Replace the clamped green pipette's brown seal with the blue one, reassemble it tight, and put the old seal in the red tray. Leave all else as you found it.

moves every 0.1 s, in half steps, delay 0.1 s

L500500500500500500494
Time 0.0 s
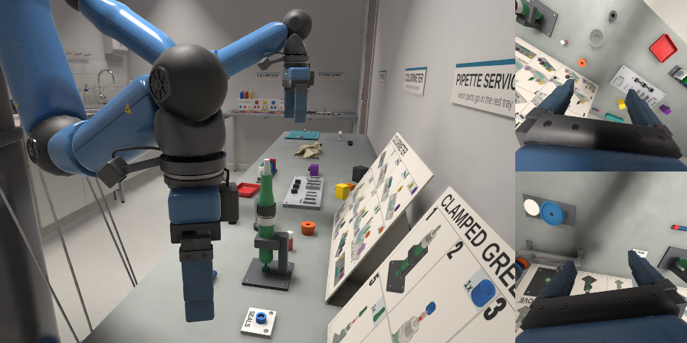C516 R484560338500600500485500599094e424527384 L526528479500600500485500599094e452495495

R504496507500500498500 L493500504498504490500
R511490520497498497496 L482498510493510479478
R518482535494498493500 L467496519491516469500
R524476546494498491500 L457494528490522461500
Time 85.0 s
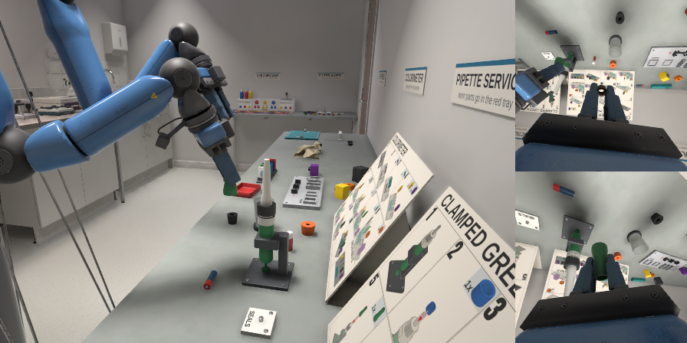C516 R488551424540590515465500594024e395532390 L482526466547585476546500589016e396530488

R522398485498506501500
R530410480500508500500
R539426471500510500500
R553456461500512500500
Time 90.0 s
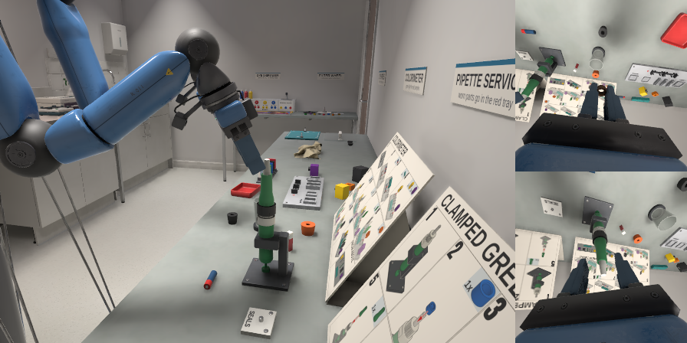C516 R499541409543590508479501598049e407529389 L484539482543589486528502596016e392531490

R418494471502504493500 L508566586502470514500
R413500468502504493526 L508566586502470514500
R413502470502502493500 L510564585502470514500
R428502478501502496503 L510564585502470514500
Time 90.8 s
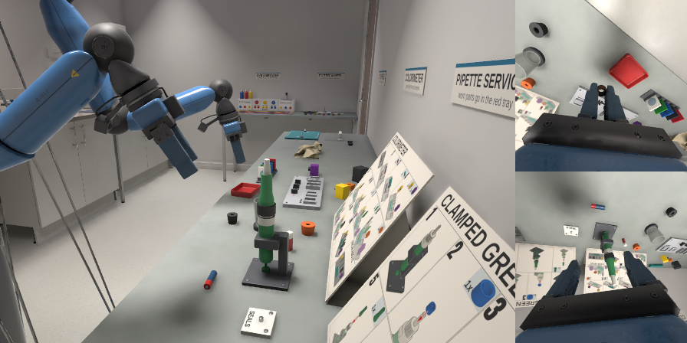C516 R471540399550586509483500598080e376534383 L488570521525597501482503598016e398530498

L508564581500474515500
L507552569501478510500
L505534549500484506500
L502518527501492504500
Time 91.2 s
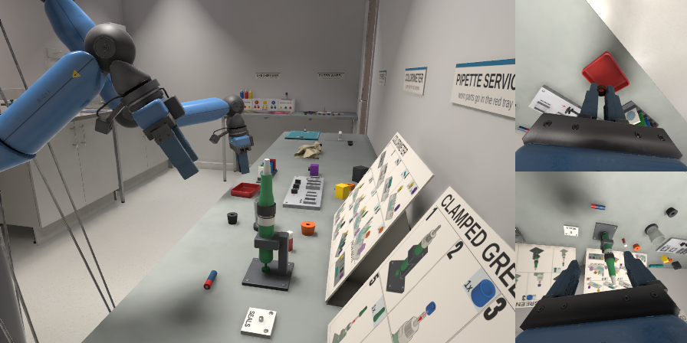C516 R471540399549587509483500598080e376534383 L490583537514599505464501593016e406526505

L501506510
hold
hold
hold
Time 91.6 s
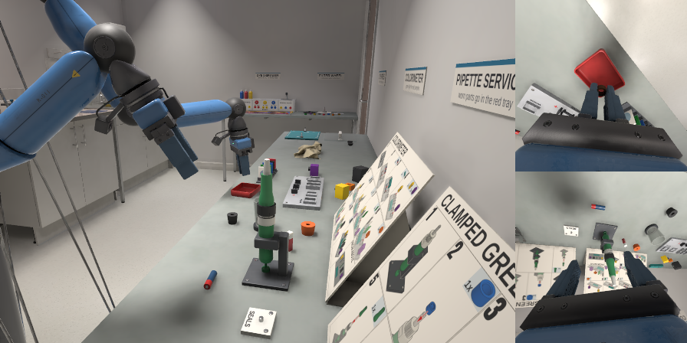C516 R471540399549587509483500598080e376534383 L490584540513599506462500593016e408524506

hold
L504516499
L506536500498500501500
L506554500
L504564501
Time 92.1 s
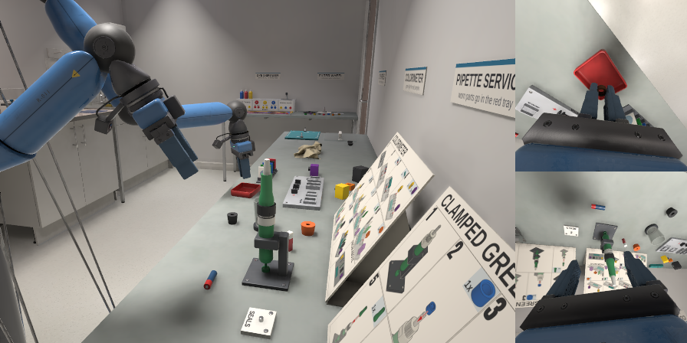C516 R471540399549587509483500598080e376534383 L491588540513599505462500593016e410524507

L502554499
L502532499500498500512
L499514498
hold
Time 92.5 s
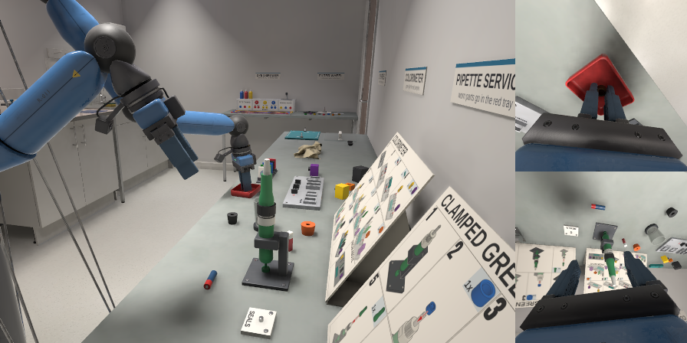C516 R471540399549587509483500598080e376534383 L492599540513599505462501593016e412522508

hold
hold
hold
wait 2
L500486500
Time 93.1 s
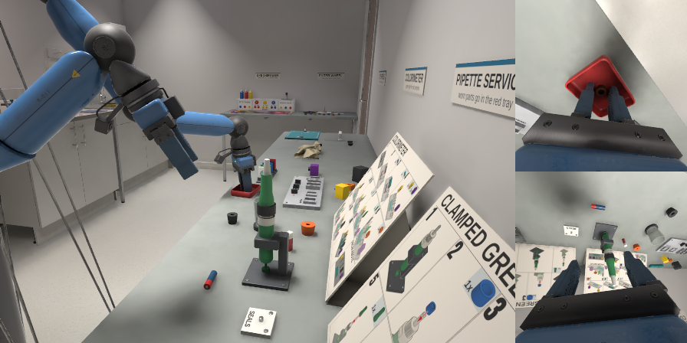C516 R471540399549587509483500598080e376534383 L492600539513599505462501592028e412522508

L500470500500500500506
L498448501
L496426499500500500526
L495414497
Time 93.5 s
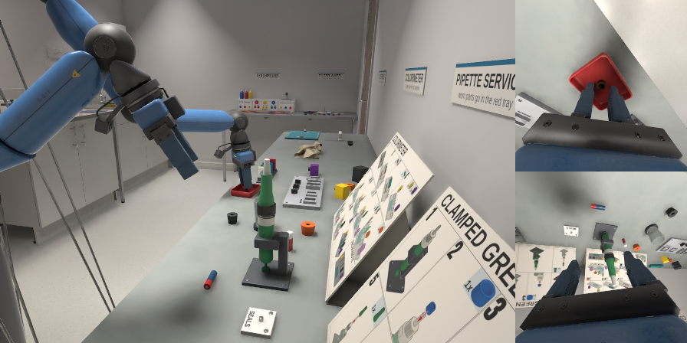C516 R471540399549587509483500598080e376534383 L492594539513599505462500592028e411523507

L491412497500500500540
L491414497500502500528
L491422497500500500520
L493442498
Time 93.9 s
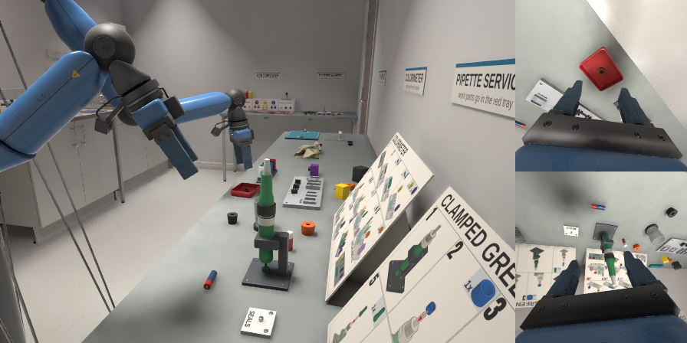C516 R471540399549587509483500598080e376534383 L490577539513599505462500592067e408525506

L496464499
L500484500
L500496500
hold
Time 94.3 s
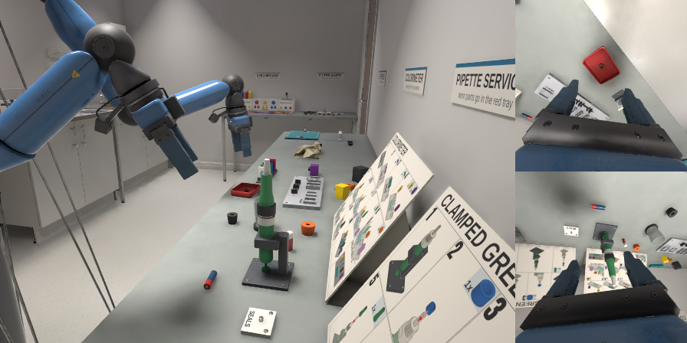C516 R471540399549587509483500598080e376534383 L489566539513599505462500592079e408524506

hold
hold
hold
hold
